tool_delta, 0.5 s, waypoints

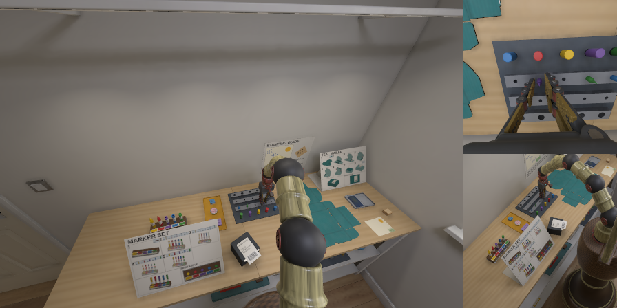R 226 968 733, -1 100 0, -97 -1 -24, 23. Base. Camera 1018, 0 60 80, 100 0 0

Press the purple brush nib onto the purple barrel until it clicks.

R501500504500500500477
